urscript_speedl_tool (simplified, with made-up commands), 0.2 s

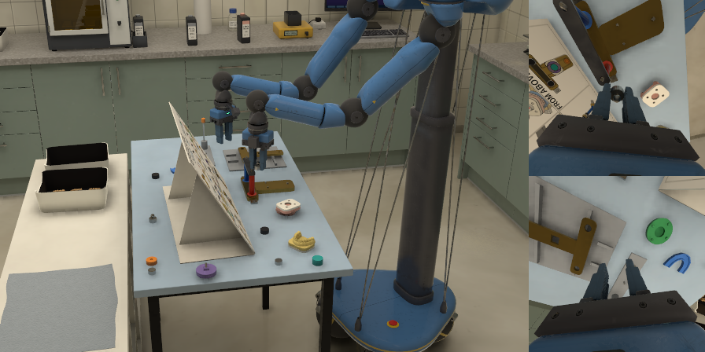R -150 960 2384, 0 100 0, -70 0 -71, 33. L -19 932 2079, 1 100 -1, 92 -1 -39, 24. Base. Camera 1065, 0 42 91, 100 0 0

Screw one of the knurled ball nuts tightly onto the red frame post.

right: speedl(in_tool([0.000, 0.000, 0.000, 0.00, 0.00, 0.00]), a=5)
right: rq_move(166)
left: speedl(in_tool([0.037, -0.095, -0.009, -0.04, 0.00, -0.19]), a=5)
left: rq_move(254)
set_base([0.000, 0.000, 0.00])
